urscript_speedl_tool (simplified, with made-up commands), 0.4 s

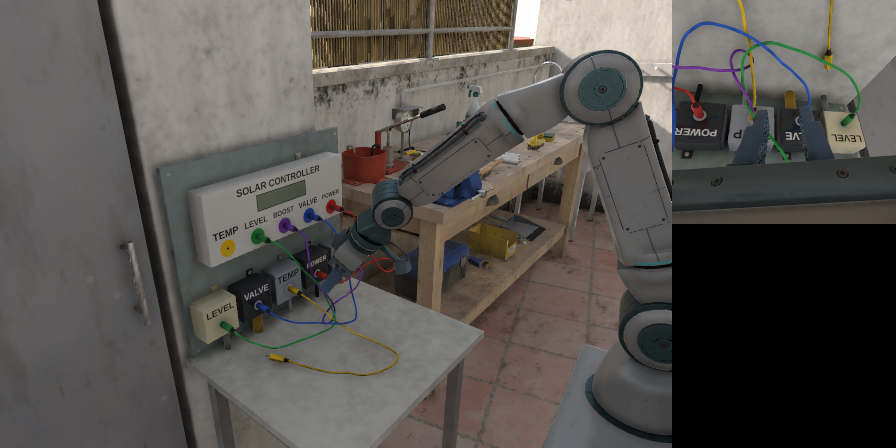R -22 467 825, -50 83 26, -44 1 -90, 28. Base. Camera 637, -1 38 92, 100 3 0

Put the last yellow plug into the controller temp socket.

speedl(in_tool([-0.028, 0.089, 0.081, -0.07, 0.01, -0.11]), a=5)
rq_move(189)
set_base([0.000, 0.000, 0.000])
